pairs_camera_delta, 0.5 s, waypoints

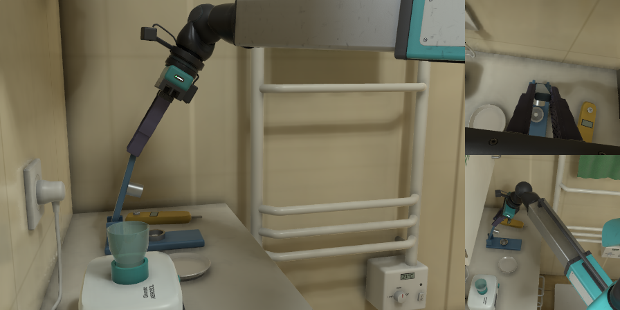R -184 -14 859, -51 86 3, -22 -17 96, 24. Camera 331, 0 -99 -17

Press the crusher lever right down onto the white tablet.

position x=+42 y=+20 z=+12 rotation rx=-4.0 ry=-3.0 rz=+16.5 grip=-3
